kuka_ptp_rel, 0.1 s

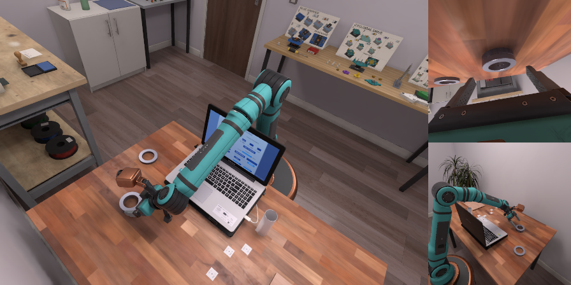R joints 17 13 107 -57 58 104, 710 -366 71, 0 -74 -67, 100 0 0, 110. Base. Camera 1045 27 916, -66 -23 -71, -42 90 11

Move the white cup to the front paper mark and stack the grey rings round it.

PTP_REL {A1 0.23, A2 0.26, A3 0.07, A4 -0.21, A5 -0.35, A6 0.19}
